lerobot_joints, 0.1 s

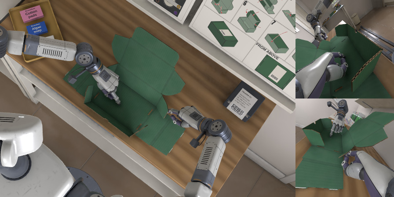R joints 44 43 -49 66 109 -72 -68, 554 -241 884, -16 26 -95, 30 93 20, 0, tips 32 78 94, 28 109 122, 5 41 64, -10 37 59, -22 38 54. L joints 61 39 -89 91 101 -42 -53, 490 61 864, 0 -10 -100, -2 99 -10, 0, tips 32 -78 94, 29 -109 122, 5 -40 64, -10 -38 59, -22 -37 55. Torso joints 776. Base. Camera 64 -320 2385, 31 15 -94, 60 -80 7
{"right_j1.pos": 44.1, "right_j2.pos": 43.1, "right_j3.pos": -49.2, "right_j4.pos": 65.8, "right_j5.pos": 109.4, "right_j6.pos": -72.0, "right_j7.pos": -67.8, "right_grip.pos": 0, "right_thumb_x.pos": 32.5, "right_thumb_y.pos": 78.3, "right_thumb_z.pos": 94.1, "right_index_x.pos": 28.1, "right_index_y.pos": 109.5, "right_index_z.pos": 121.7, "right_middle_x.pos": 5.3, "right_middle_y.pos": 40.6, "right_middle_z.pos": 63.8, "right_ring_x.pos": -9.9, "right_ring_y.pos": 37.4, "right_ring_z.pos": 58.8, "right_little_x.pos": -22.0, "right_little_y.pos": 37.6, "right_little_z.pos": 54.3, "left_j1.pos": 61.3, "left_j2.pos": 39.0, "left_j3.pos": -88.8, "left_j4.pos": 90.9, "left_j5.pos": 101.3, "left_j6.pos": -41.9, "left_j7.pos": -53.0, "left_grip.pos": 0, "left_thumb_x.pos": 32.3, "left_thumb_y.pos": -77.7, "left_thumb_z.pos": 94.0, "left_index_x.pos": 29.0, "left_index_y.pos": -109.5, "left_index_z.pos": 121.5, "left_middle_x.pos": 5.1, "left_middle_y.pos": -40.4, "left_middle_z.pos": 64.0, "left_ring_x.pos": -9.9, "left_ring_y.pos": -37.7, "left_ring_z.pos": 58.7, "left_little_x.pos": -21.7, "left_little_y.pos": -37.1, "left_little_z.pos": 54.7, "t1.pos": 775.5, "forward.pos": 0.0, "left.pos": 0.0, "turn_left.pos": 0.0}

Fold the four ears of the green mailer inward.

{"right_j1.pos": 38.1, "right_j2.pos": 48.5, "right_j3.pos": -47.5, "right_j4.pos": 82.3, "right_j5.pos": 105.6, "right_j6.pos": -60.3, "right_j7.pos": -64.3, "right_grip.pos": 0, "right_thumb_x.pos": 32.4, "right_thumb_y.pos": 78.5, "right_thumb_z.pos": 94.0, "right_index_x.pos": 28.6, "right_index_y.pos": 110.2, "right_index_z.pos": 121.1, "right_middle_x.pos": 5.3, "right_middle_y.pos": 39.9, "right_middle_z.pos": 64.6, "right_ring_x.pos": -10.1, "right_ring_y.pos": 37.6, "right_ring_z.pos": 59.5, "right_little_x.pos": -21.4, "right_little_y.pos": 37.7, "right_little_z.pos": 54.7, "left_j1.pos": 62.1, "left_j2.pos": 38.2, "left_j3.pos": -90.8, "left_j4.pos": 90.0, "left_j5.pos": 98.2, "left_j6.pos": -42.5, "left_j7.pos": -50.7, "left_grip.pos": 0, "left_thumb_x.pos": 32.9, "left_thumb_y.pos": -78.2, "left_thumb_z.pos": 94.7, "left_index_x.pos": 25.6, "left_index_y.pos": -86.3, "left_index_z.pos": 126.7, "left_middle_x.pos": 5.2, "left_middle_y.pos": -40.4, "left_middle_z.pos": 63.9, "left_ring_x.pos": -9.9, "left_ring_y.pos": -37.7, "left_ring_z.pos": 58.6, "left_little_x.pos": -21.4, "left_little_y.pos": -37.2, "left_little_z.pos": 54.7, "t1.pos": 774.8, "forward.pos": 0.0, "left.pos": -0.1, "turn_left.pos": 0.0}
